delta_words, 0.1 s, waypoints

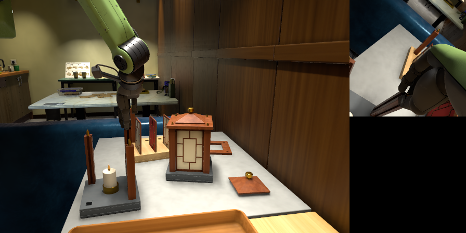R -143 197 689, 1 100 0, -27 0 96, 3, tips 15 37 124, 24 55 125, 6 55 124, -10 41 65. Base. Camera 402, 0 25 97, 100 0 0

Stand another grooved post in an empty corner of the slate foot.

R left 2 down 18 away 2 tipaway 0 close 3t500507498i499496499m500498500r500500497
